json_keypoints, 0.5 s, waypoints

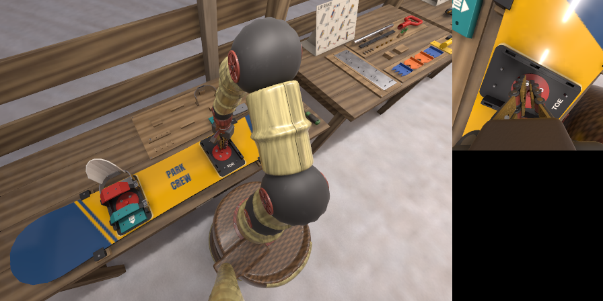R 415 -116 56, 1 0 -100, -90 -43 0, 7. Base. Camera 28 152 867, 38 -28 -88, -59 -81 0
{"arm": {"points": [414.2, -115.7, 175.8, 426.9, -110.2, 55.9, 402.9, -121.6, 55.8]}, "base": [0.0, 0.0, 0.000]}

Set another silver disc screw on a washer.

{"arm": {"points": [413.3, -115.8, 175.5, 433.0, -107.2, 55.6, 395.5, -125.1, 55.4]}}
